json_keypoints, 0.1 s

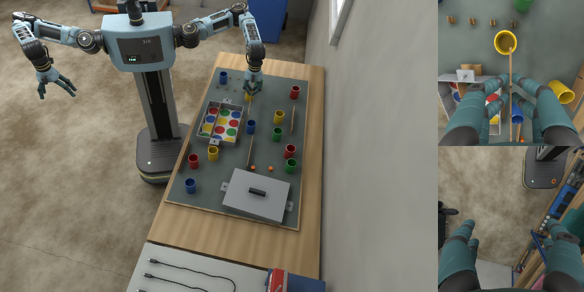R 296 -369 232, 0 0 -100, 0 100 0, 112, tips 19 -66 131, 19 66 131, -19 66 131, -19 -66 131. L 283 516 134, 2 0 -100, 31 95 0, 0, tips 19 6 131, 19 -7 131, -19 -7 130, -19 7 130. Base. Camera 1359 204 1135, -60 8 -80, 13 99 1
{"right": {"points": [296.1, -369.4, 352.0, 295.9, -435.3, 232.0, 295.8, -303.6, 232.0], "thumb": [18.6, -65.8, 131.2], "index": [18.6, 65.7, 131.2], "middle": [-18.6, 65.7, 131.2], "ring": [-18.6, -65.7, 131.2]}, "left": {"points": [281.3, 515.8, 253.8, 286.5, 525.2, 133.9, 280.4, 506.2, 133.8], "thumb": [18.6, 6.1, 130.9], "index": [18.6, -7.3, 131.0], "middle": [-18.6, -7.0, 130.5], "ring": [-18.6, 6.7, 130.3]}, "base": [0.0, 0.0, 0.000]}

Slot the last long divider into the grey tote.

{"right": {"points": [296.0, -369.7, 352.1, 296.0, -435.4, 232.0, 295.9, -303.7, 232.1]}, "left": {"points": [311.5, 462.8, 252.4, 318.7, 469.6, 132.4, 312.1, 450.8, 132.5], "thumb": [18.6, -6.9, 124.3], "index": [18.6, 12.0, 121.1], "middle": [-18.6, 10.0, 121.2], "ring": [-18.6, -10.5, 121.0]}}
